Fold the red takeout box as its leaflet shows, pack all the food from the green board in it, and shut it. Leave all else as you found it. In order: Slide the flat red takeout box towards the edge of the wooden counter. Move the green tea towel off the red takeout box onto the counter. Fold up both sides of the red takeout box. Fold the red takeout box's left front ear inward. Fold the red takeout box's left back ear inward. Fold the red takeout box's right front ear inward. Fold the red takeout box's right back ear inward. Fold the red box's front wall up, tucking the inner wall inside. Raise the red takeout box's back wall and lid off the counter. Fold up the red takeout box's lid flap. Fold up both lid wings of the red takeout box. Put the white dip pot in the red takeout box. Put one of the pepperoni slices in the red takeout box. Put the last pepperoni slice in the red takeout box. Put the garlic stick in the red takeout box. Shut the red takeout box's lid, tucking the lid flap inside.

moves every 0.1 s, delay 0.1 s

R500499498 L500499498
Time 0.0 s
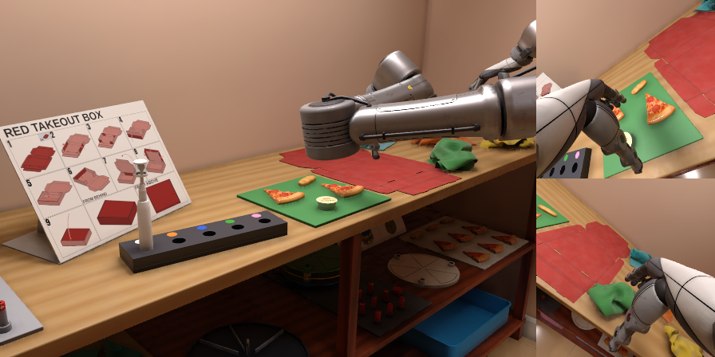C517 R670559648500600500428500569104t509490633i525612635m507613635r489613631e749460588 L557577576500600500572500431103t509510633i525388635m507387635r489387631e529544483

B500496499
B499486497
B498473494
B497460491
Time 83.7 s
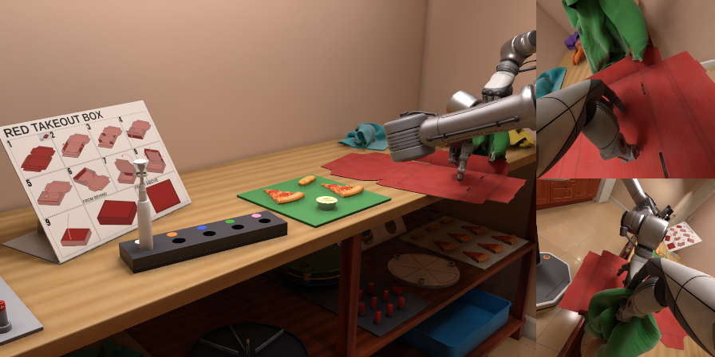C517 R677572651501600501423501436000t519546622i519561627m507548568r489546560e778510659 L646609629496599487468487406046t512492633i516407635m507453580r489457572e581562545

R498494500t503527484
R498491500t503527484 Li499492500
R499490499t503527484
R499489499t503527484
R499487499t503527484
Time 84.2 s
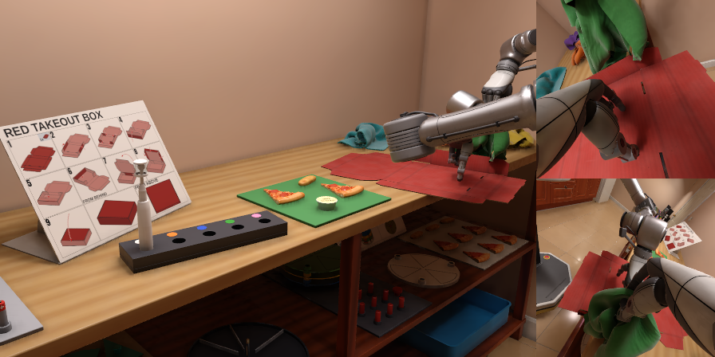C517 R677571651501600501423501436000t519546622i519561627m507548568r489546560e779510659 L646609629496599487468487406046t512492633i516407634m507453580r489457572e581562545

R499487499t503527484
R499487499t503527484
R498487500t503527484i507467475
R499488500t503527484e499493499
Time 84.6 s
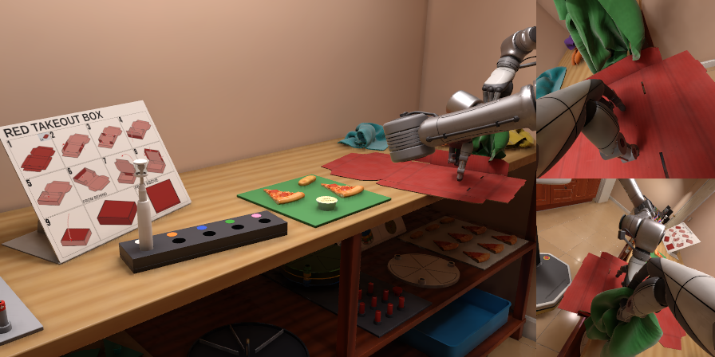C517 R677568651501600501423501436000t519546622i519561627m507548568r489546560e779509658 L646609629496599487468487406046t512492633i517406634m507453580r489457572e581562545

R499488499t503527484
R499487498t503527484
R499480499t504527484i508466474 Li497492501
R499479499t504527483
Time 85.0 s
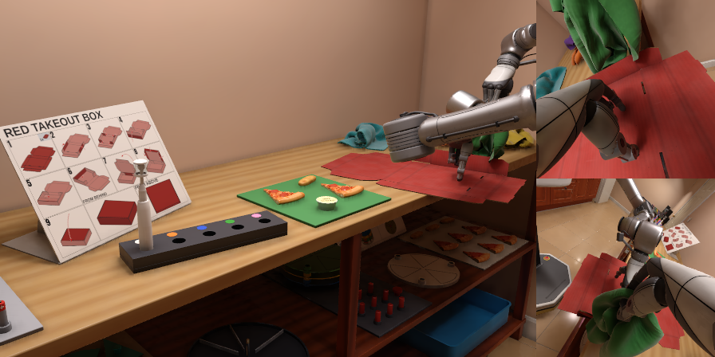C517 R677566651501600501423501436000t519547623i519562628m507548568r489546560e779507658 L646609629496599487469487406046t512492633i516406634m507453580r489457572e581562545

R500488499t504527484
R499501501t504527485
R498501502t503527485 Li499494500
R498497501t503527485 L495522497
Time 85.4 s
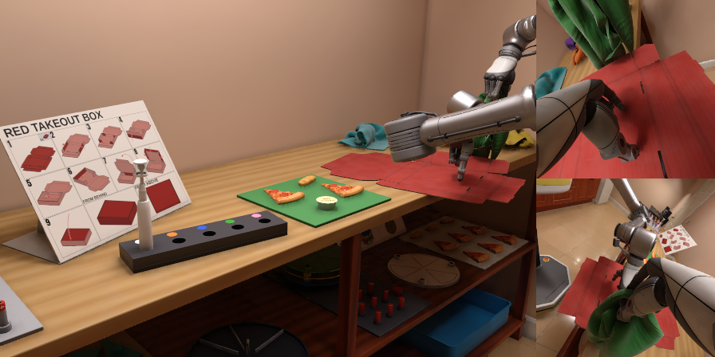C517 R677560650501600501423501436000t519547622i518562627m507548568r489546560e778506658 L646609629496599488468487406046t512492633i515405635m507453580r489457572e582562545

R499494500t504527485 Li499493499
R499494500t504527485 Li499493499
R499493500t503527485
R499493500t503527485
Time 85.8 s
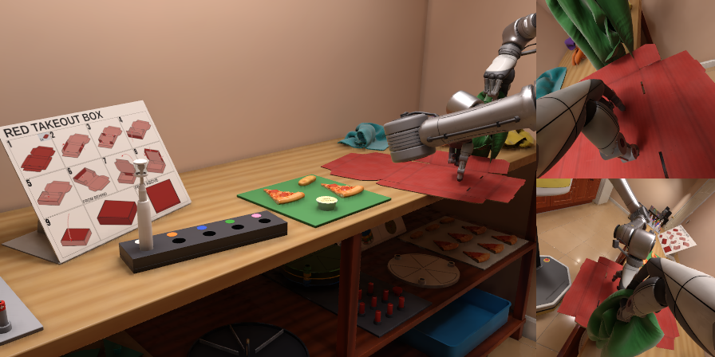C517 R677558651501600501423501436000t519546622i518562627m507548568r489546560e779505658 L646609629496599488468487406046t512492633i516406634m507453580r489457572e582562545

R499493500t503527485 Li499494501
R499493500t503527485
R498492500t503527484
R498492500t503527484
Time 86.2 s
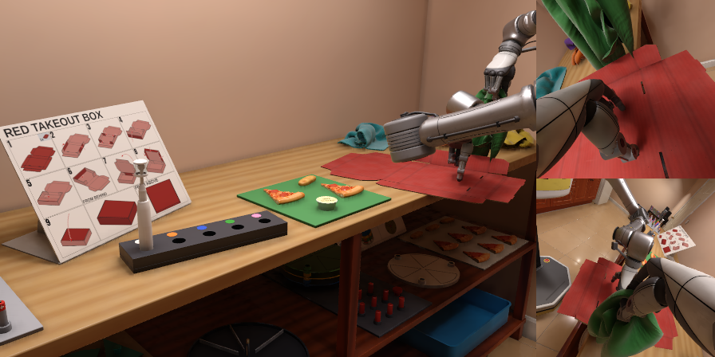C517 R677556651501600501423501436000t519546622i518562627m507548568r489546560e778505658 L646609629496599487469487406046t512492633i516406634m507453580r489457572e582562545

R499492499t503527484
R499493499t503527484
Rt503527484 Li499494502
Rt503527484
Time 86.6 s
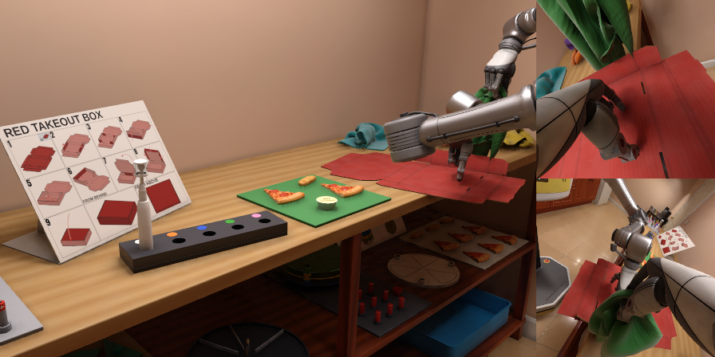C517 R677555651501600501423501436000t519546622i518562627m507548568r489546560e779504657 L646609629496599487469487406046t512492633i516406634m507453580r489457572e582562545

Rt503527484
Rt503527484
Rt503527484 Li498493500
Rt503527484
R499494500t503527484
R499492500t503527484
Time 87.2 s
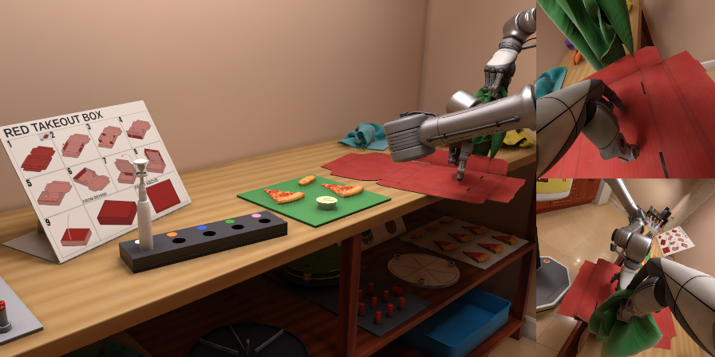C517 R677554651501600501423501436000t519546622i518562627m507548568r489546560e778504657 L646609629496599488469487406046t512492633i516406635m507453580r489457572e581562545

R499491500t503527484
R499490500t503527484
R498490500t503527484
R498489500t503527484
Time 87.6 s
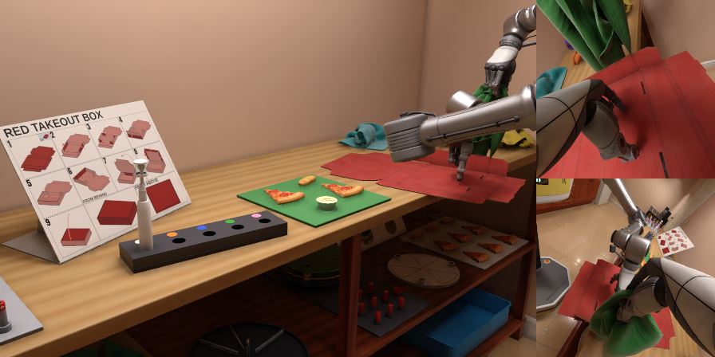C517 R677552651501600501424502436000t519547622i518562628m507548568r489546560e778504657 L646609629496599488468487406046t512492633i516407635m507453580r489457572e581562545

R499488499t503527484
R499487499t503527484
R499486499t503527484i508466473 Li498493500
R499486499t503527484
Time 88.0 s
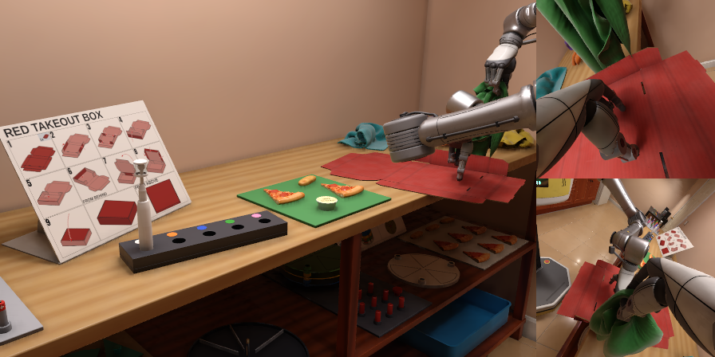C517 R677550651501600501423501436000t519547622i518562628m507548568r489546560e778503657 L646609629496599488468487406046t512492633i516407635m507453580r489457572e581562545

R499488500t503527484
R499486500t503526484 Li499493500
R498486500t503526484
R499491499t503526485i508466474
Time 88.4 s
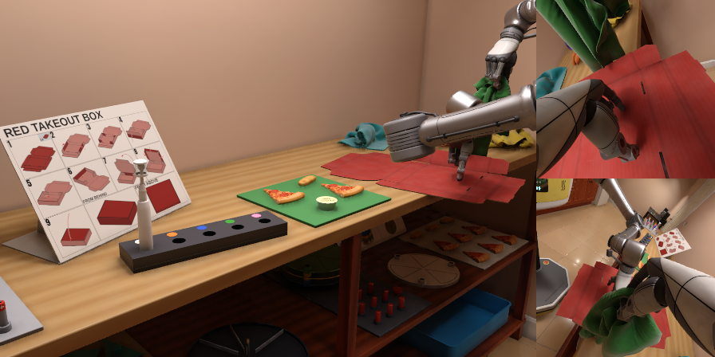C517 R677545651501600501423501436000t519547622i519562627m507548568r489546560e778502657 L646609629496599487469487406047t512492633i516405634m507453580r489457572e581562545

R499503500t503526485
R499503502t503526485 Li499496500
R499498502t503526485
R499495501t503526485
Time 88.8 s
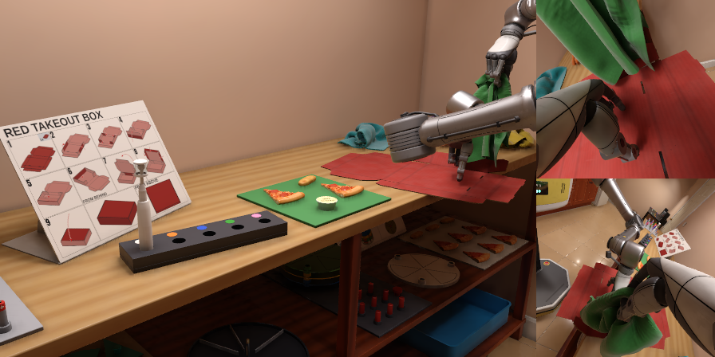C517 R677544651501600501423501436000t519547621i518562627m507548568r489546560e778502657 L646609629496599487469487406046t512492633i516406633m507453580r489457572e582562545

R499497500t503526485
Rt503526486
R499500500t503526486 Li499496502
Rt503526486
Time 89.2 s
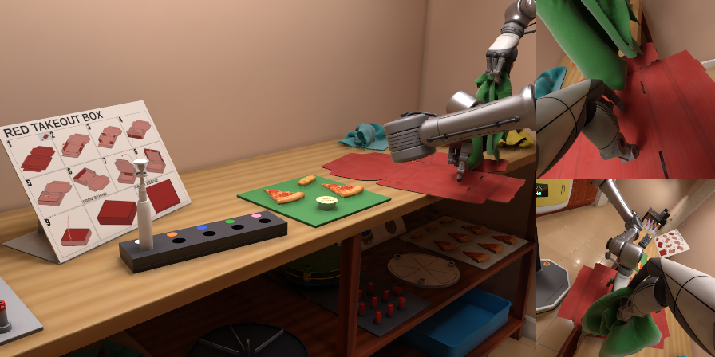C517 R677543651501600501423501436000t519547622i518562627m507548568r489546560e778502657 L646609629496599487469487406046t512492633i516405633m507453580r489457572e582562545

Rt503526485
Rt503526485
Rt503526485
R499496501t503526486 L494518496
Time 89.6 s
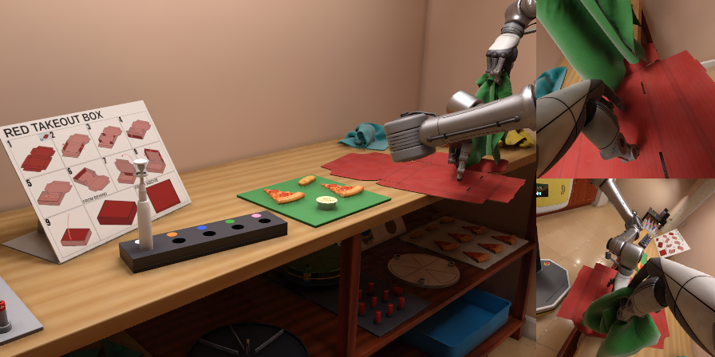C517 R677543651501600501423501436000t519547621i518562627m507548568r489546560e778502657 L646609629496599487469487406046t512492633i516406634m507453580r489457572e582562546

R498479501t503526486e497491499 L489508501494498502500
R496464504t503526486e493487499 L482498508496496502500i498496501
R491466512500502500500t503526485 L473495518500494501500
R487477522500504500500t503526485 L469493525505494499500i498500500
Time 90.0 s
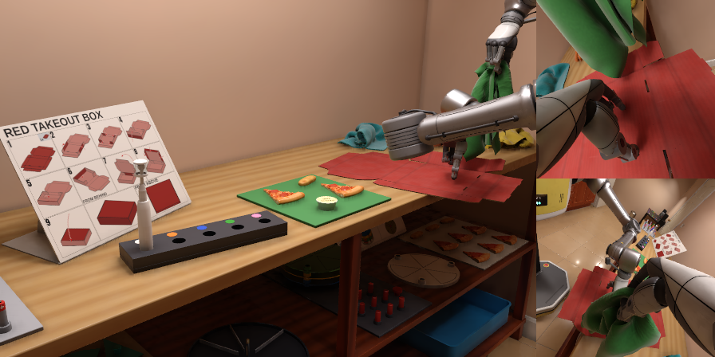C517 R675532654501600500423501437000t519547621i518562627m507548568r489546560e775498657 L639608634497599487473487405048t512492633i515402635m507453580r489457572e580561545

R483487531500506500500t503526485 L468492527508494499500i501504500
R481494537501507500500t503526486 L471495524508494499500i501504499
R478499539501507500500t503526486 L482505515506497499500i501503499
R475501539501507500500t503526486e468503509 L493512505503499500500
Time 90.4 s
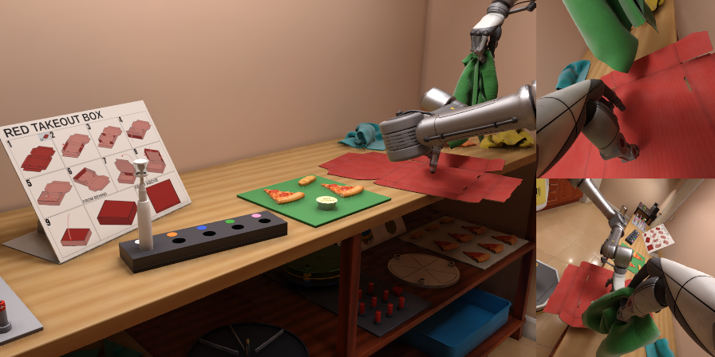C517 R666528670501600500417501444000t519547621i518562627m507548568r489546560e765499661 L628607645500600497479497402046t512492633i516406635m507453580r489457572e580562544

R473502538501507500500t503526485e465502508 L498509500
R472502536501506500500t503526485e461504508
R470504534502506500500t503526486e459506507 L500500498
R469506534502506500500t503526486e456506505
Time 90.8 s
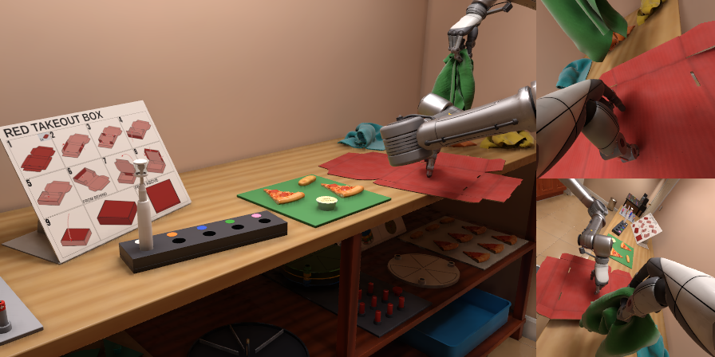C517 R654530687502600499412501452000t519547621i518562627m507548568r489546560e749500664 L627610645499600498480498402046t512492633i516407634m507453580r489457572e580563543

R468507534502507501500t503526486e454505503
R471506530502506501500t503526486e455505501
R483503517t503526486e471503499
R495501504501501500500t503526486
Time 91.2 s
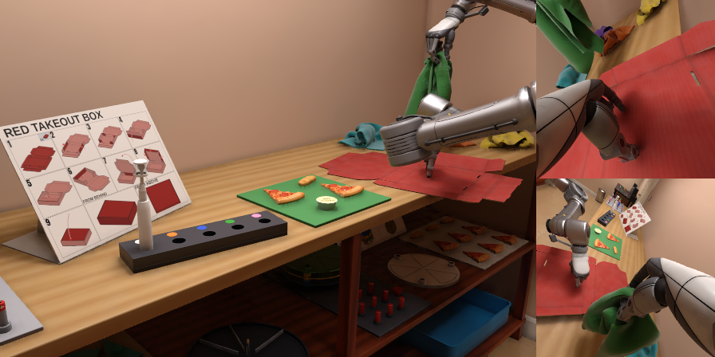C517 R643532700501600500409501459000t519547621i518562627m507548568r489546560e733501664 L627610645499600498480498402046t512492633i516407634m507453580r489457572e580563543

Rt503526486
Rt503526486
Rt503526486
R499500498501500500500t503526486
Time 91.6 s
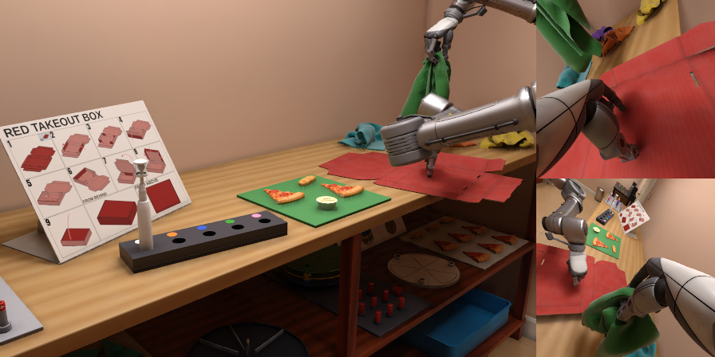C517 R643532700501600500409501459000t519547621i518562627m507548568r489546560e733501664 L627610645499600498480498402046t512492633i516407634m507453580r489457572e580563543

R499500497t503526486 L499501498
Rt503526486
R500498497t503526486
Rt503526486
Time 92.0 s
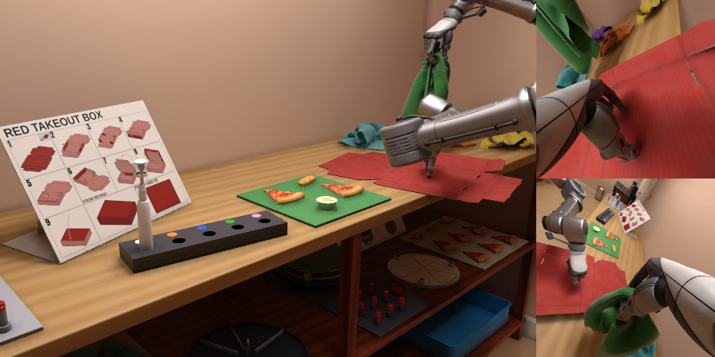C517 R643532700501600501409501459000t519547621i518562627m507548568r489546560e734501664 L627610645499600498480498402046t512492633i516406634m507453580r489457572e580564543

Rt503526486
Rt503526486
Rt503526486
Rt503526486
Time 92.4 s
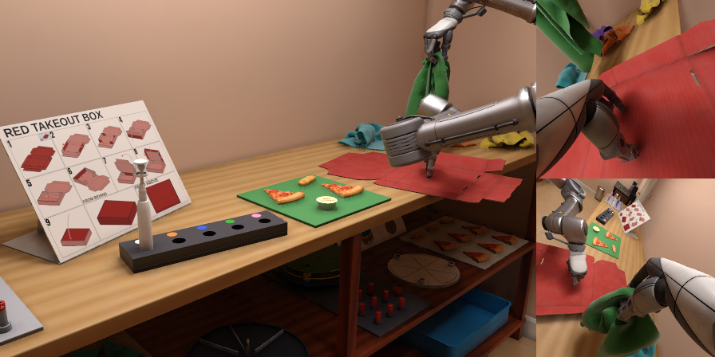C517 R643532700501600501409501459000t519547621i518562627m507548568r489546560e733501664 L627610645499600498480498402046t512492633i516407634m507453580r489457572e580564543

Rt503526486 L500501498
Rt503526486 L500502498
Rt503526486 L500503498
Rt503526486 L497503497500502500500i501500500
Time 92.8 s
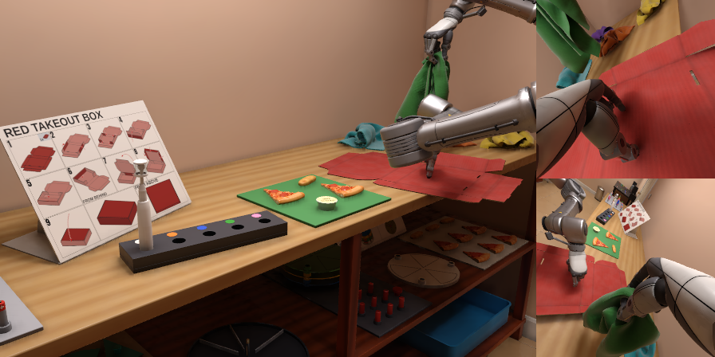C517 R643532699501600501409501459000t519547621i518562627m507548568r489546560e733501664 L627611645499600498480498402046t512492633i516406634m507453580r489457572e580564543

Rt503526486 L490503492499507500500
Rt503526486 L483503486499511500500
Rt503526486 L479502483499512500500i500504501
Rt503526486 L479502482499511500500i500506501
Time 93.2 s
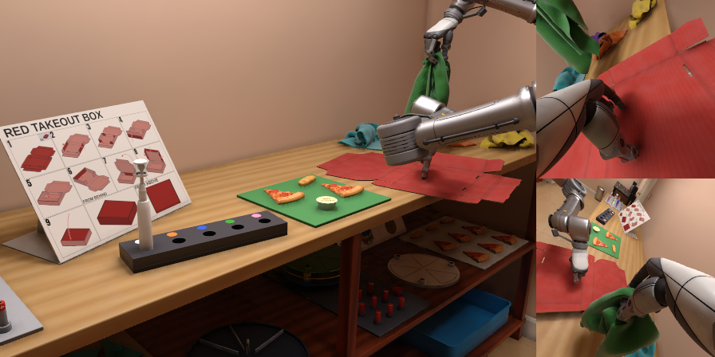C517 R643532700501600501409501459000t519547621i518562627m507548568r489546560e733501664 L622611641499600499466499406048t512492633i516402634m507453580r489457572e576561537

R500499498t503526486 L479503483499508500500i500507501
Rt503526486 L480503483498505500500i500508501
Rt503526486 L480503483
Rt503526486 L482504484i500509501
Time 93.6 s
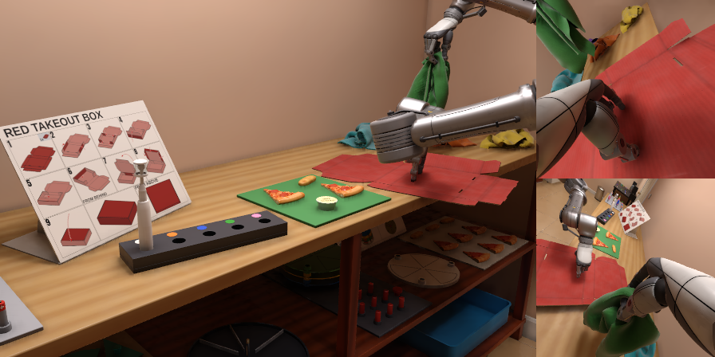C517 R643532700501600501409501459000t519547621i518562627m507548568r489546560e733501664 L613611635500600499458499409048t512492633i516403635m507453580r489457572e571558530

Rt503526486 L489504489i500509500
Rt503526486 L495504495i500510500
Rt503526486 L498504497498500501500
Rt503526486 Li500509500
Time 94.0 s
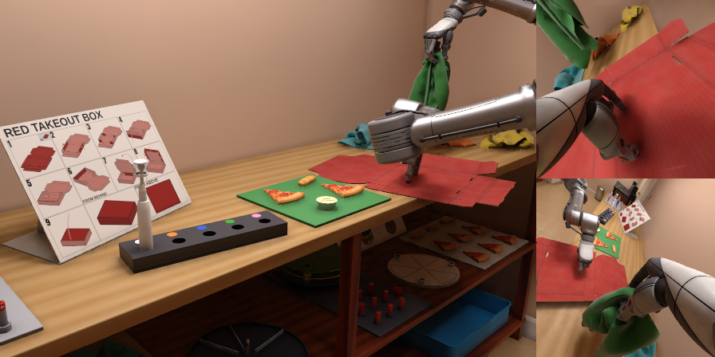C517 R643532700501600501409501459000t519547621i518562627m507548568r489546560e733501664 L611611632500600499458499409047t512492633i516405635m507453580r489457572e570558527

Rt503526486
Rt503526486 Li501509500
Rt503526486
Rt503526486 Li501509500
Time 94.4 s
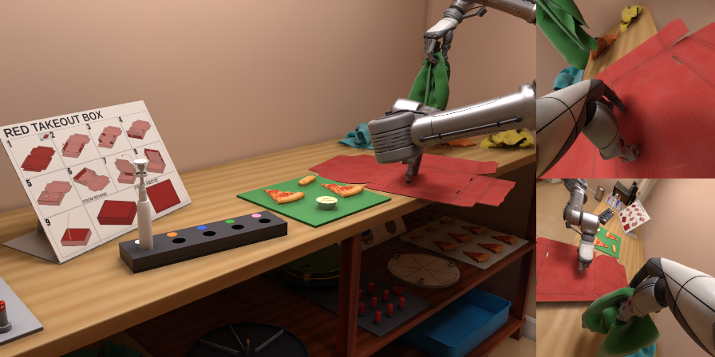C517 R643532700501600501409501459000t519547621i518562627m507548568r489546560e733501664 L611611632500600499458499409046t512492633i516406634m507453580r489457572e570558527

Rt503526486
Rt503526486
Rt503526486
Rt503526486
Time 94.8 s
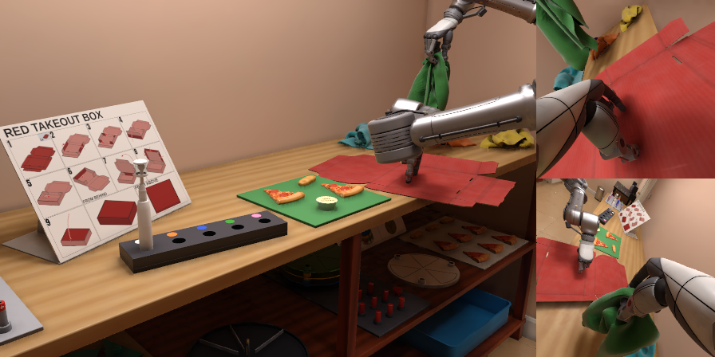C517 R643532700501600501409501459000t519547621i518562627m507548568r489546560e733501664 L611611632500600499458499409046t512492633i516407634m507453580r489457572e570558527

Rt503526486
Rt503526486
Rt503526486
Rt503526486
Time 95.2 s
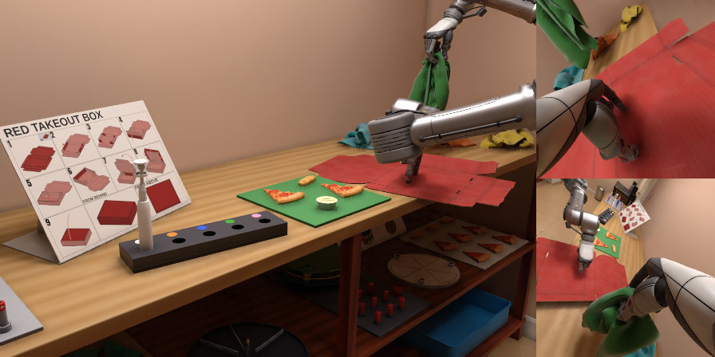C517 R643532700501600501409501459000t519547621i518562627m507548568r489546560e733501664 L611611632500600499458499409046t512492633i516407634m507453580r489457572e570558527

Rt503526486
Rt503526486
Rt503526486 L500504499
Rt503526486 L501504502
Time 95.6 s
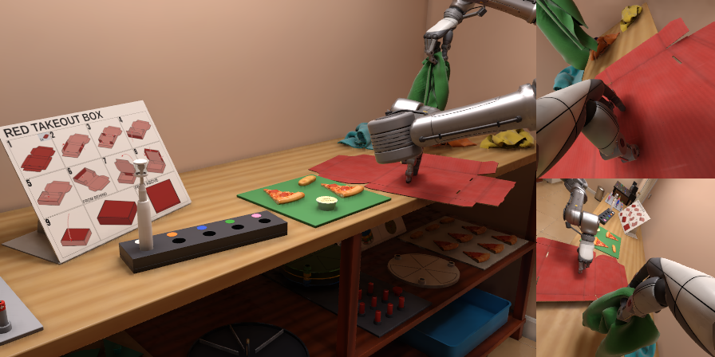C517 R643532700501600501409501459000t519547621i518562627m507548568r489546560e733501664 L611611633500600499458499409045t512492633i516408634m507453580r489457572e570558528

Rt503526486 L502504504i501506501
Rt503526486 L503504505
Rt503526486 L503504504i500500501
Rt503526486 L502505502i500496501
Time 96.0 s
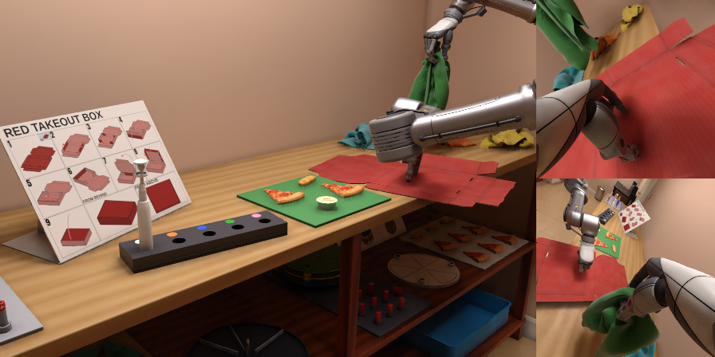C517 R643532699501600501409501459000t519547621i518562627m507548568r489546560e733501664 L612610635500600499458499409041t512492633i517417635m507453580r489457572e571558530

Rt503526486 Li499492501
Rt503526486 Li499489501
Rt503526486 Li499486500
Rt503526486 Li499484500
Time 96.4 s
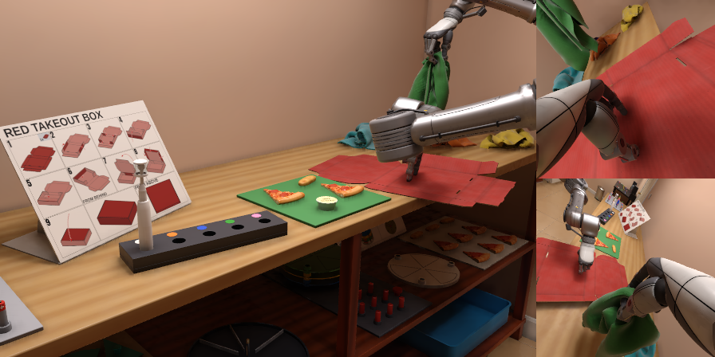C517 R643532699501600501409501459000t519547621i518562627m507548568r489546560e733501664 L612610635500600499458499409041t512492633i517417635m507453580r489457572e571558531

Rt503526486 Li499483500
Rt503526486 Li500485500
Rt503526486 Li500487499
Rt503526486
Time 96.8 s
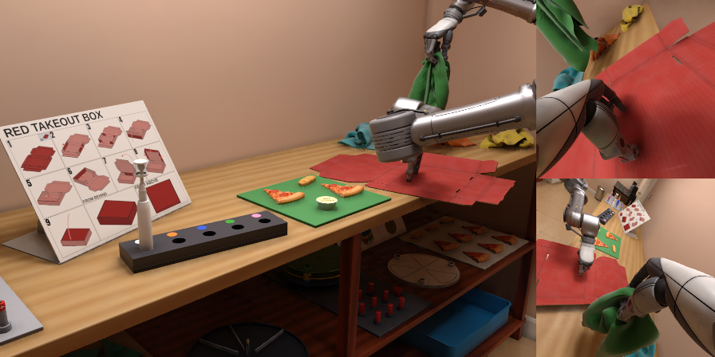C517 R643532699501600501409501459000t519547621i518562627m507548568r489546560e733501664 L612611635500600499458499409047t512492633i516404635m507453580r489457572e571558531

Rt503526486 L502498499t499503501i500490500
Rt503526486 L504480498t499506501i501490500
Rt503526486 L512466497499499501500t499509500i501494500
Rt503526486 L528471493497498502500t498509500i500499501
